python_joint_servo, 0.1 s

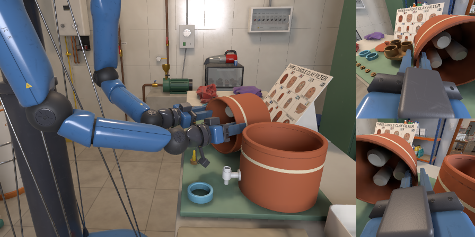R joints -33 7 69 137 -19 -153, 550 152 940, 69 72 0, 70 -67 26, 24. L joints -27 -21 96 -94 -74 90, 416 281 939, 69 72 0, 70 -67 -26, 24. Torso joints 744. Base. Camera 610 -586 1223, -32 89 -33, 94 33 -1
right.servo_j([-0.581, 0.115, 1.212, 2.385, -0.329, -2.673])
right.gripper.move(0.024)
left.servo_j([-0.479, -0.359, 1.674, -1.645, -1.293, 1.573])
left.gripper.move(0.024)
torso.move(0.744)
base.move(0.000, 0.000, 0.000)

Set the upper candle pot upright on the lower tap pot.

right.servo_j([-0.598, 0.213, 1.085, 2.478, -0.338, -2.768])
left.servo_j([-0.336, -0.333, 1.656, -1.684, -1.151, 1.579])
